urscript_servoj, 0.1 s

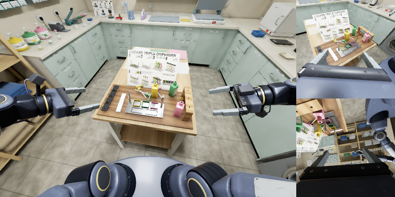R joints -19 -11 -47 103 34 93 77, 320 -263 338, 19 86 -47, -96 25 7, 110. L joints 12 -29 -13 121 37 62 92, 331 250 338, 64 -59 -50, -69 -72 -4, 110. Torso joints 523. Base. Camera 48 1 673, 64 1 -76, 1 -100 0
servoj([-0.3336, -0.1918, -0.8206, 1.8030, 0.5919, 1.6172, 1.3437]) # right
rq_move(0) # right
servoj([0.2047, -0.4980, -0.2301, 2.1046, 0.6395, 1.0862, 1.5978]) # left
rq_move(0) # left
set_torso([0.523])
set_base([0.000, 0.000, 0.0000])

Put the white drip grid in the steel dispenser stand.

servoj([-0.3333, -0.1894, -0.8227, 1.8024, 0.5931, 1.6180, 1.3412]) # right
servoj([0.2046, -0.4971, -0.2292, 2.1051, 0.6399, 1.0846, 1.5977]) # left
